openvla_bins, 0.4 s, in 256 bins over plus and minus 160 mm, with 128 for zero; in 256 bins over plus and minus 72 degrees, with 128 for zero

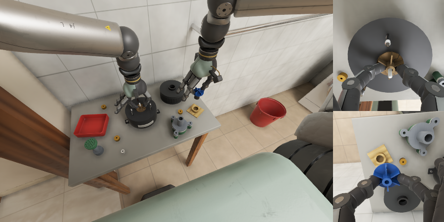R 133 -91 543, 0 61 79, -92 31 -24, 28, tips 0 -24 145, 23 78 145, 0 22 147, -23 84 143. L -126 -27 603, 0 62 79, 97 -20 16, 17, tips 0 22 146, 23 -102 129, 0 -13 148, -23 -102 130. Base. Camera 557, 0 -61 -79

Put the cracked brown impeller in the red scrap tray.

128 128 128 128 128 128 27 128 128 128 128 128 128 128 128 128 128 128 128 127 106 101 128 128 128 0 128 114 122 128 134 133 128 146 116 128 133 132 128 128 128
